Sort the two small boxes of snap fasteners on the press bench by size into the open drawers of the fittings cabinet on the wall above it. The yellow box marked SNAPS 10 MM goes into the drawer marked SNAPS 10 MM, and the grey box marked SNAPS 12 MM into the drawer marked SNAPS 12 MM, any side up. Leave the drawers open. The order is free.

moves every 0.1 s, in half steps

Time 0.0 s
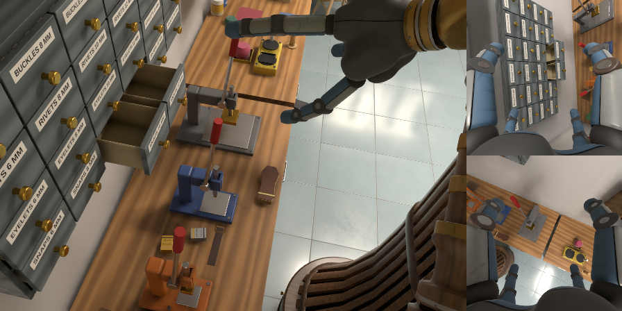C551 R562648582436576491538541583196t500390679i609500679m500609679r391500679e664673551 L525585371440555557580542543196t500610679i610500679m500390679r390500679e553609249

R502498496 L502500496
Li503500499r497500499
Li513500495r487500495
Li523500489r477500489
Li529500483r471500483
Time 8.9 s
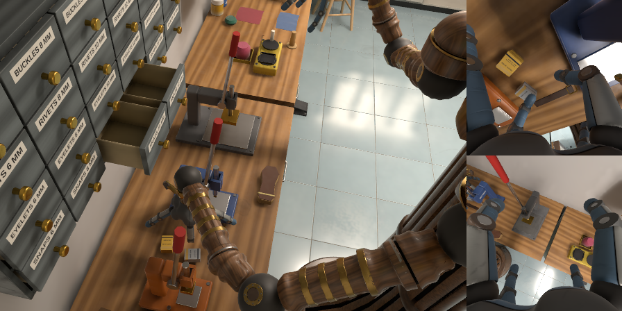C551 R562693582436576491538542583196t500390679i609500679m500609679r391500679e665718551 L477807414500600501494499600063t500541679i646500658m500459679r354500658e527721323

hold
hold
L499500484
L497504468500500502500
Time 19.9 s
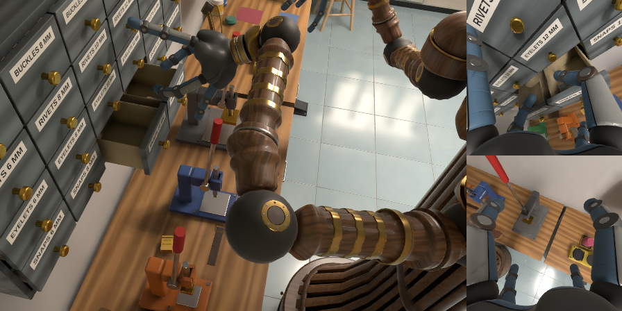C551 R562693583436576491538542583196t500390679i609500679m500609679r391500679e665718551 L468651425412547505505498600061t500540679i645500659m500460679r356500659e517632319

L575516433522492478500e514490441
L576530435526490476500r497500497e518488439
L570540442526488476500e513504443
L561546449526486476500e509518451
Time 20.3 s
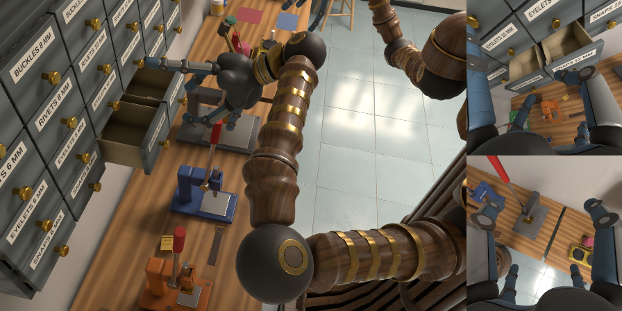C551 R562693582436576491538542583196t500390679i609500679m500609679r391500679e665718551 L483658412420559510496479598062t500540679i645500659m500459679r356500660e521631305

L550552458526486476500e512510453
L541552466528484479500e510516461
L535552471528482481500e505524464
L528554477526482480500e509512471
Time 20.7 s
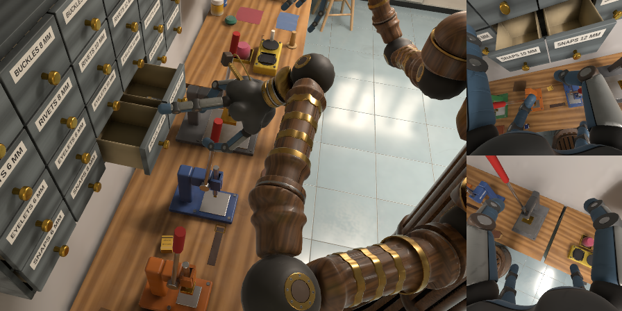C551 R562693582436576491538542583196t500390679i609500679m500609679r391500679e664718551 L492670406428568514480460590062t500540679i645500659m500459679r356500660e523635295

L524556478526480480500e504524476
L520556482526478482500
L516558483526478484500
L514560481524478484500
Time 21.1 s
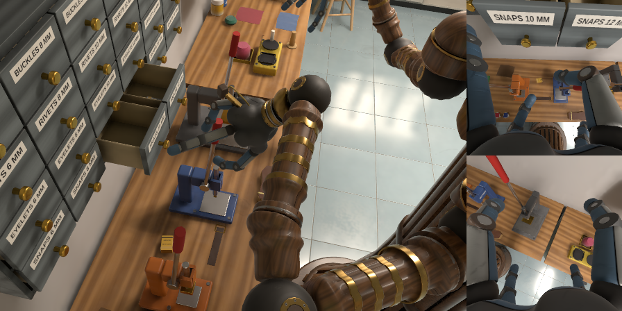C551 R562693582436576491538542583196t500390679i609500679m500609679r391500679e665718551 L495681403433573516463449577062t500540679i645500659m500459679r356500660e523644289

L516562479524478484500
L516564477524476484500
L514564475524476484500
L512566475521474486500
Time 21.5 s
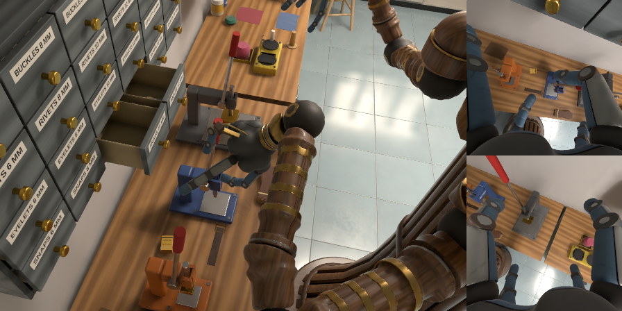C551 R562693582436576491538542583196t500390679i609500679m500609679r391500679e665718551 L499698398440578519442441556062t500540679i645500659m500459679r356500660e524659284

L512566475519474486500
L510568475519474486500
L504568474519472486500
L502568474519472486500
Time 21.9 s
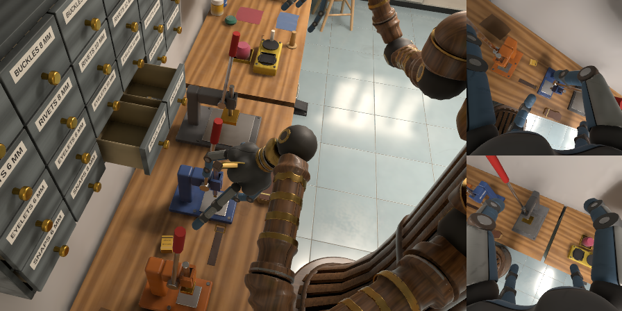C551 R562693582436576491538542583196t500390679i609500679m500609679r391500679e665718551 L500713393445581519426442533062t500540679i645500659m500459679r356500660e527675279

L498568478518472484500
L492568481516472483500
L485568487515470485500
L481566490513470485500
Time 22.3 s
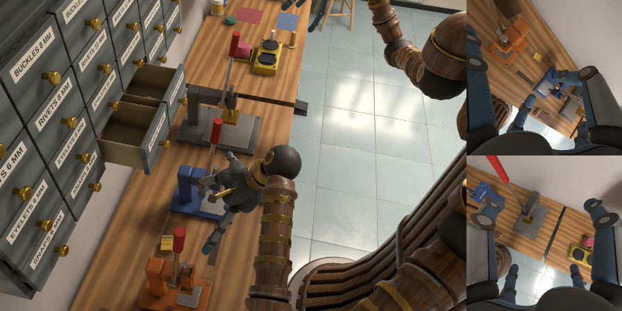C551 R562693582436576491538542583196t500390679i609500679m500609679r391500679e665718551 L497728390451585518415449508062t500540679i645500659m500459679r356500660e532691276

L472566499513470485500
L465568509511470485500
L456570520510470483500
L447572531510470483500
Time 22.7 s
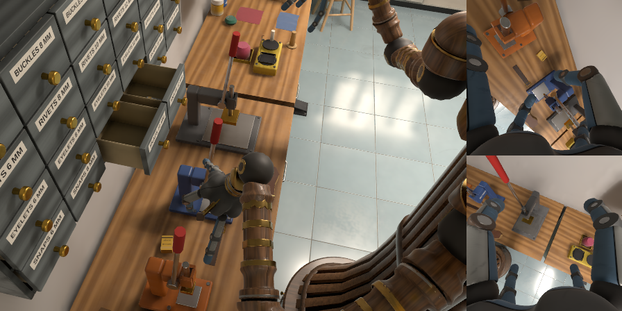C551 R562693582436576491538542583196t500390679i609500679m500609679r391500679e664718551 L489744393459590514409461484062t500540679i645500659m500459679r356500660e533703281

L442572543507472485500
L441568551503476484500
L439564555501480486500
L439566555499484486500
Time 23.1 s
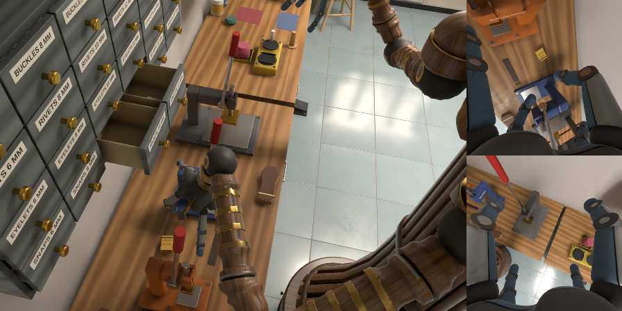C551 R562693582436576491538541583196t500390679i609500679m500609679r391500679e665718551 L475760405468594509410473467062t500540679i645500659m500459679r356500660e528710297

L439568551495488486500
L442572545493494485500
L445580533492498483500
L450588517488504481500
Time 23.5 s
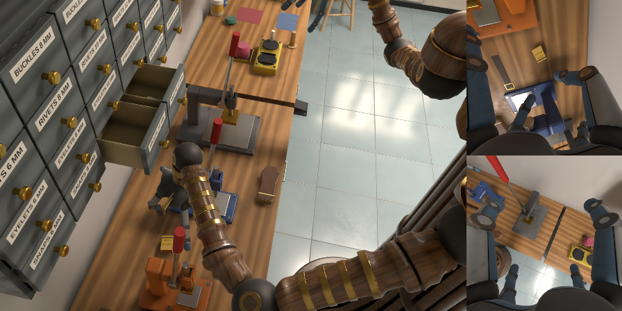C551 R562693582436576491538541583196t500390679i609500679m500609679r391500679e665718551 L463778413482598502408484464062t500540679i645500659m500459679r356500660e523711315

L458592500486508479500
L467594485486512479500
L478588478488514483500
L486578479489514487500
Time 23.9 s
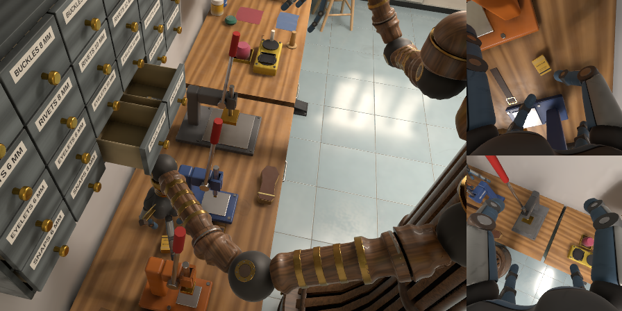C551 R562693582436576491538541583196t500390679i609500679m500609679r391500679e665718551 L457799410498600492404496474062t500540679i645500659m500459679r356500660e521711332

L492562483493510491500
L497544488496506496500
L499526492
hold
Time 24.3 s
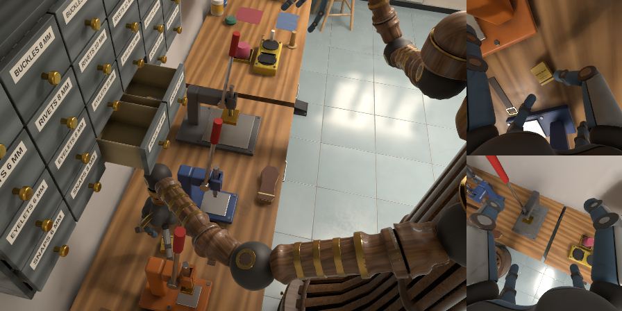C551 R562693582436576491538542583196t500390679i609500679m500609679r391500679e665718551 L456808408502599489403499478062t500540679i645500659m500459679r356500660e522713338

hold
hold
hold
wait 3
L500496498
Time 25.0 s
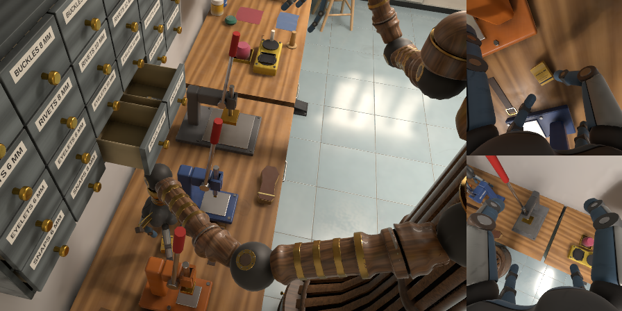C551 R562693582436576491538542583196t500390679i609500679m500609679r391500679e665718551 L456808408501599489403498477062t500540679i645500659m500459679r356500660e522713338

hold
L502498498
hold
L502500498
L502510498
L504524496
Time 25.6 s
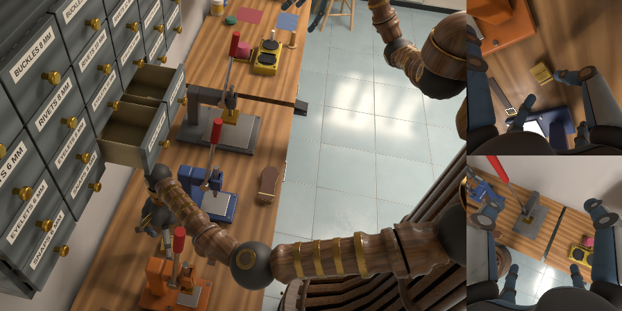C551 R562693582436576491538542583196t500390679i609500679m500609679r391500679e665718551 L456808408501599489403498477062t500540679i645500659m500459679r356500660e522714339

L505532494
L503534492
L503534492500502500500
L502532496t500497500m500503500r498500498
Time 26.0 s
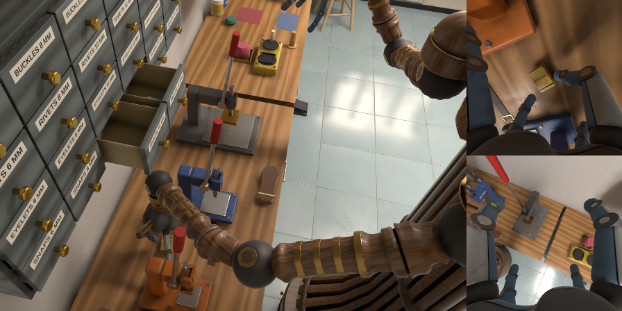C551 R562693582436576491538542583196t500390679i609500679m500609679r391500679e665718551 L456816407501599489402499478062t500540679i645500659m500459679r356500660e524716341

L502526498500500500500t500495500m500505500
L502518498
L502508498t500497499i501500499m500504499
Lt500496498i497500502m500506498r501500500
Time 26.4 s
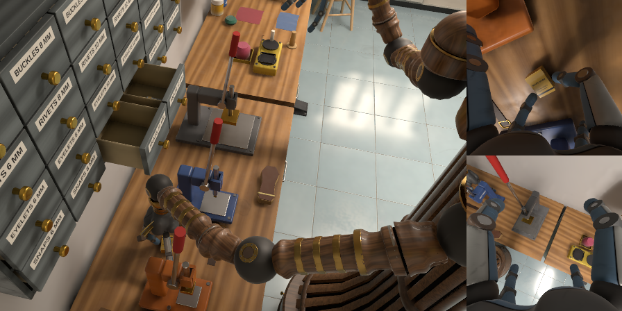C551 R562693582436576491538542583196t500390679i609500679m500609679r391500679e665718551 L456821408502599489402499478052t500536679i644500659m500464679r358500661e525718344

Lt500499500i502500498m500501500r495500496
Lt500499501m500501501r495500496
Lt500497501m500502501
Lt500496500m500504500
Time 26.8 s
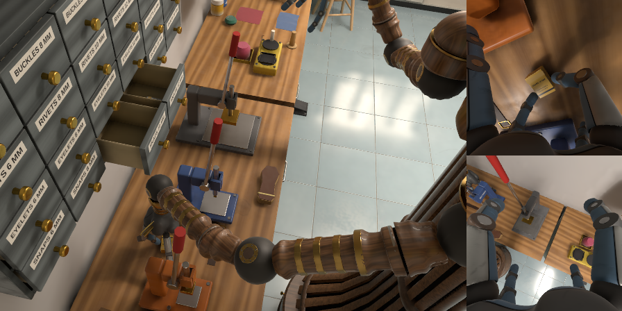C551 R562693582436576491538542583196t500390679i609500679m500609679r391500679e665718551 L456821407501599489402499478047t500533679i643500660m500467679r355500659e525718344

Lt500495500i503500497m500505500
Lt500495500m500505500
Lt500499500m500502500
Lt500498499i502500498m500504498r502500501
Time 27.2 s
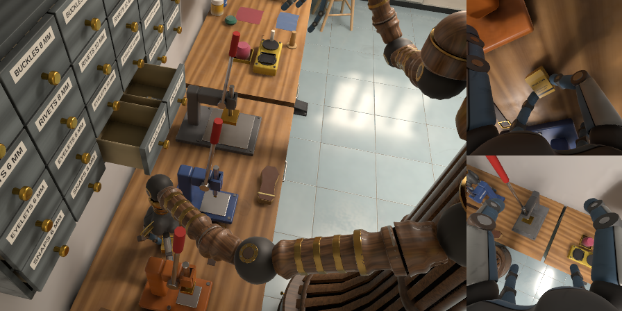C551 R562693582436576491538542583196t500390679i609500679m500609679r391500679e665718551 L456821407501599489402499478039t500528679i643500661m500470679r354500658e525718344

Lt500497498i499500501m500505497r505500504
Lt500495498i497500502m500506498r508500506
L502486498i497500503r508500506
L502470498i497500502r507500505
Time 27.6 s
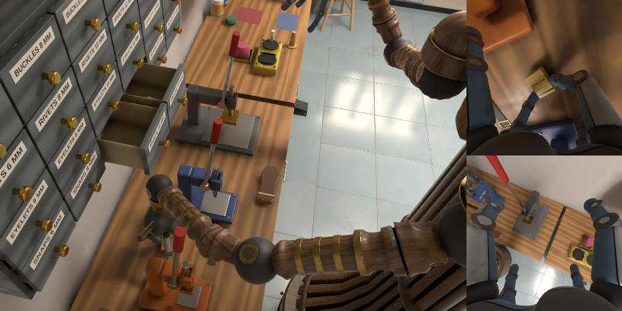C551 R562693582436576491538542583196t500390679i609500679m500609679r391500679e665718551 L456820408501599489402499478037t500528679i639500664m499471679r362500664e525718343

L502454498i495500504r506500504
L504444498502498502500i495500504r505500504
L506438503504496504500e492490475
L508440505503494506500i499500501r504500503
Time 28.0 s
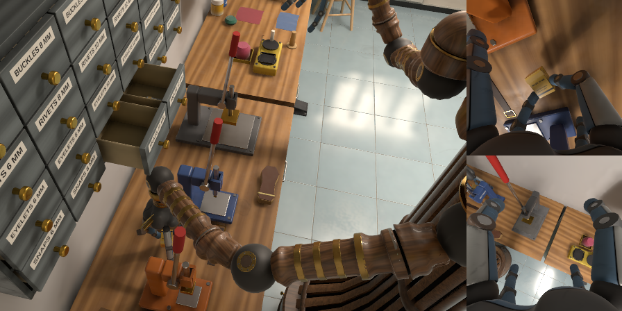C551 R562693582436576491538542583196t500390679i609500679m500609679r391500679e665718551 L456809408499599490403497477037t500528679i634500667m499471679r368500668e523715337

L509454507505494507500i501500499
L508466505504494504500
L506482503
L502492500502500500500
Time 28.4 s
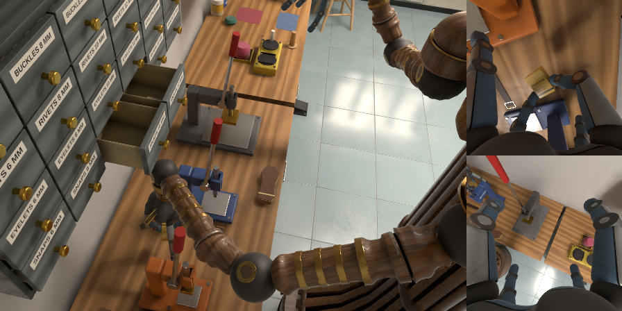C551 R562693582436576491538542583196t500390679i609500679m500609679r391500679e665718551 L457801410496600492404494473037t500528679i631500669m499471679r371500670e522714332

hold
L502500496500500500500
L504498496
L508488499502498504500
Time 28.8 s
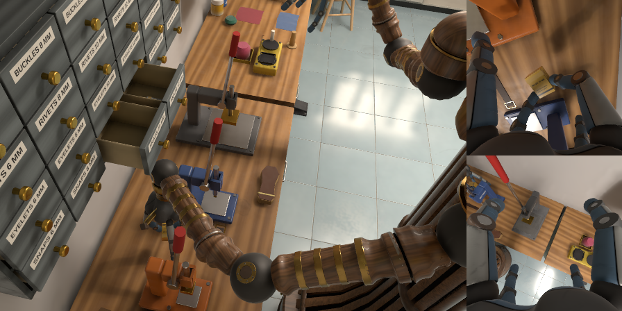C551 R562693582436576491538542583196t500390679i609500679m500609679r391500679e665718551 L457801410496600492404494473037t500528679i631500670m499471679r371500670e522714332

L512474499505494509500
L520458498509490513500
L527446494513488515500
L535430493516484520500
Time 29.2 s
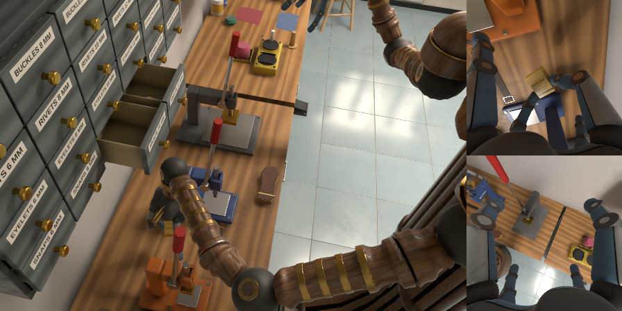C551 R562693582436576491538542583196t500390679i609500679m500609679r391500679e665718551 L461793410487599498407487466037t500528679i631500670m499471679r371500670e524715321

L541418490518482522500
L545410486520484522500
L548408484518484520500
L550408483518484520500
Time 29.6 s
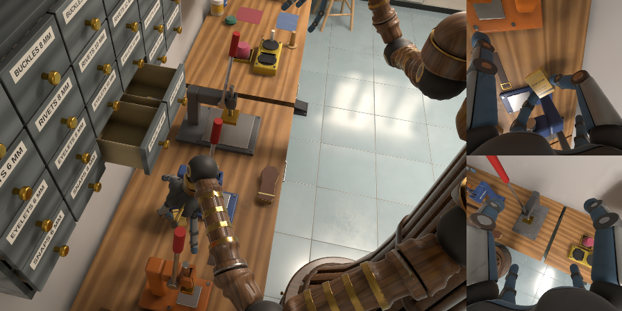C551 R562693582436576491538542583196t500390679i609500679m500609679r391500679e665718551 L470774408470595509415478452037t500528679i631500670m499471679r371500670e529717304

L550408481516486518500
L548408478515486513500t500497499i505500496m501506497
L548408478515486513500
L548408478515488511500
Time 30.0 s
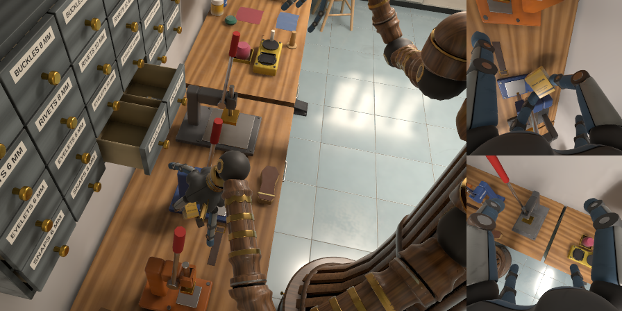C551 R562693582436576491538542583196t500390679i609500679m500609679r391500679e664718551 L480753405456588517425474440037t500528679i631500670m500472679r371500670e533718294

L548408478513488511500
L546406478511488509500e494472481
L544406480511488509500e480440476
L540404480511488507500e471410471
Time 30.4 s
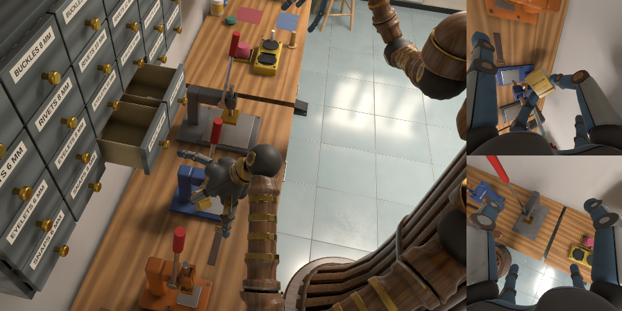C551 R562693582436576491538542583196t500390679i609500679m500609679r391500679e664718551 L488735401448583521432475431037t500528679i631500670m500472678r371500670e533712288

L536402479511488507500e474416477
L530400479511488507500e476408482
L524398480512488505500e479418490
L516396481512486505500e480434500
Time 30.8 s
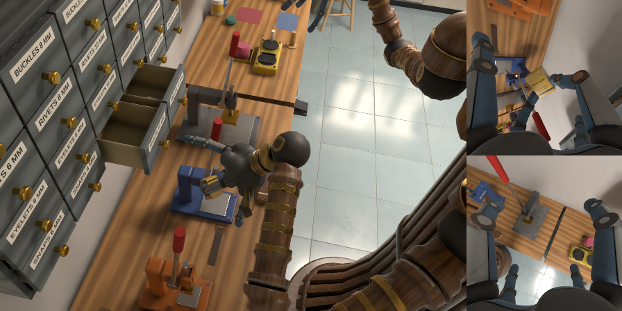C551 R562693582436576491538542583196t500390679i609500679m500609679r391500679e664718551 L495714397441577523440477423037t500528679i631500670m500472678r371500670e528693283

L508396483512484505500
L497396486511484507500
L489394487511484507500
L483394486511484507500
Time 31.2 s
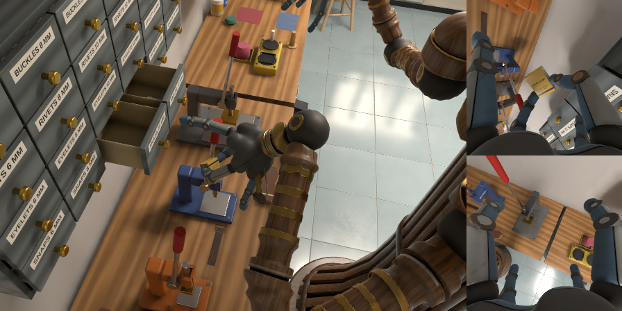C551 R562693582436576491538542583196t500390679i609500679m500609679r391500679e664718551 L496689394434572522452483414037t500528679i631500670m500472678r371500670e525682285

L479396486513484509500e492422499
Re498496500 L473400487513484509500t500496498m500504498e504384476
L467400487513484511500e511382473
L463404490515486513500e509420491
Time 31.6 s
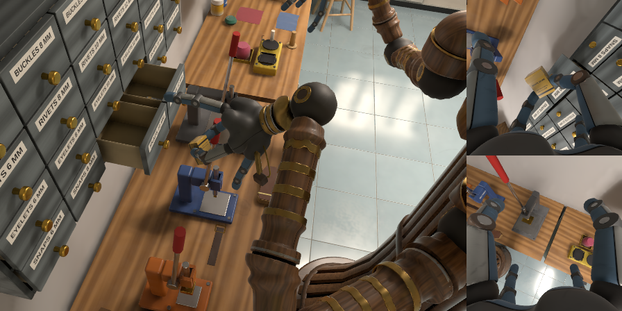C551 R562693582436576491538542583196t500390679i609500679m500609679r391500679e665718551 L490669392428566520463488408037t500528679i631500670m500471678r371500670e525661282

L452408494515486515500e502454504
L438422494516484520500
L428436495518484522500
L428458497514486521500
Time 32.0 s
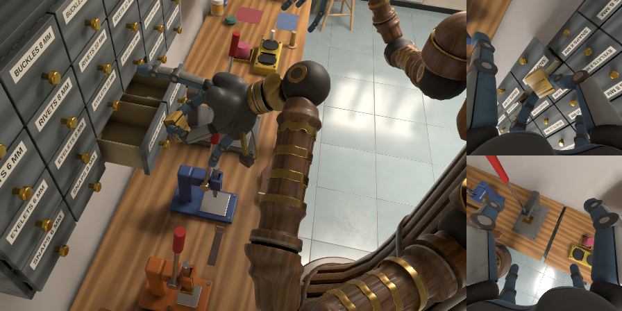C551 R562693582436576491538542583196t500390679i609500679m500609679r391500679e665718551 L478650391418555518475495403037t500528679i631500670m500471678r371500670e525654283

L434476500510490517500
L450490501507494513500e491528511
L468498501505498509500e491534513
L486502501
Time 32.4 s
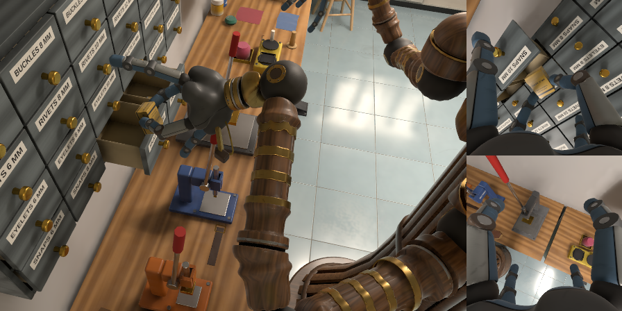C551 R562693582436576491538542583196t500390679i609500679m500609679r391500679e665718552 L463645392412545517482500402037t500528679i631500670m500471678r371500670e523658285

L498500498
hold
hold
hold
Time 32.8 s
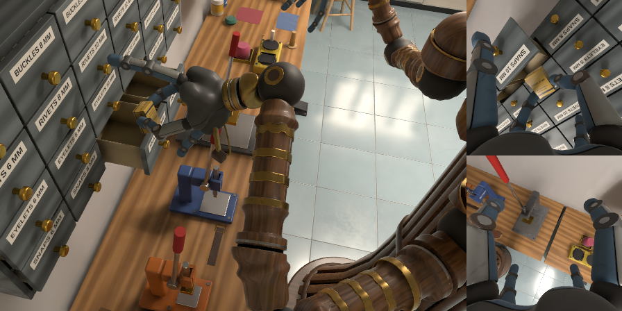C551 R562693582436576491538542583196t500390679i609500679m500609679r391500679e665718551 L463645392412544517481500402037t500528679i631500670m500471678r371500670e523658285

hold
L500500496
L503500494
L503500494
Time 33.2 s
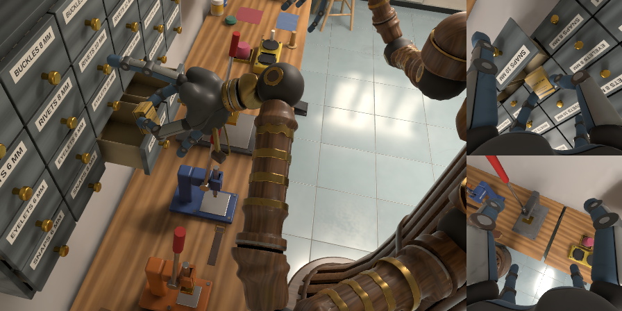C551 R562693582436576491538542583196t500390679i609500679m500609679r391500679e665718552 L463646392412544517481500402037t500528679i631500670m500471678r371500670e523659285

hold
hold
L490504499500496504500
L476508504497494506500
L465512509497494508500
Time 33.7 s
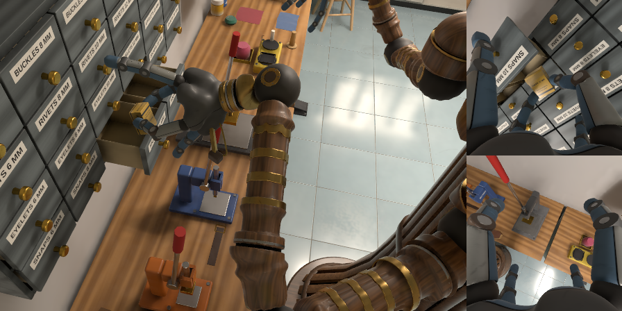C551 R562693582436576491538542583196t500390679i609500679m500609679r391500679e665718552 L460646392410542514484499401037t500528679i631500670m500471678r371500670e523659286

L463516511499494508500
L473524508499496506500
L488530503502498504500
L494536497
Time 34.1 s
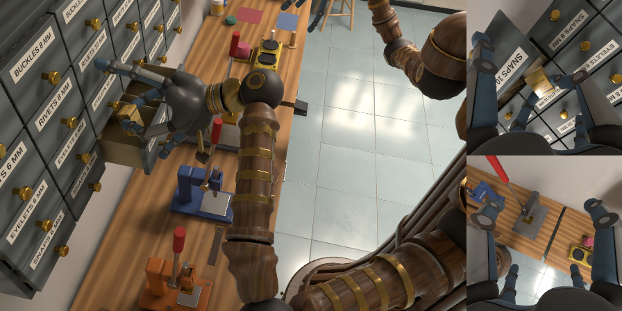C551 R562693582436576491538542583196t500390679i609500679m500609679r391500679e665718552 L453651394408539511487497401037t500528679i631500670m500471678r371500670e521662289

L496536496e500520498
L496536498
L498534500
L498528500
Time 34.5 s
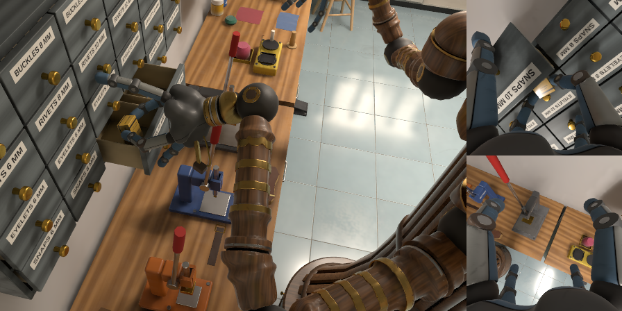C551 R562693582436576491538542583196t500390679i609500679m500609679r391500679e665718551 L452660395408538511487498401037t500528679i631500670m500471678r371500670e522667288

L498518498t500497499i504500497m499504499
L500510498t500499500i502500499m500501500
L502504496t500501500i501500500m500499500
Lt500501500
